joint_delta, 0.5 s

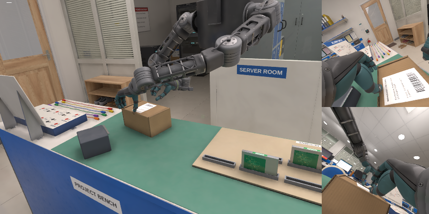R joints 32 38 -84 114 -64 -78 102, 496 -67 135, 87 4 -50, 50 -1 87, 19, tips 15 27 125, 24 61 126, 6 61 125, -10 40 66. L joints 67 4 -73 40 114 -53 -59, 644 -86 118, -8 -30 -95, -26 93 -27, 49, tips 14 -15 124, 21 -79 126, 4 -80 126, -13 -80 121. Torso joints 382. Base. Camera 1102 745 465, -57 -74 -36, -76 64 -10

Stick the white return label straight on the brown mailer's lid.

R493523495571499472460495t500505499i500500500m500500500r500501500 L498502500504500501500504t501504501i500500500m500500500r500500500 B500500500
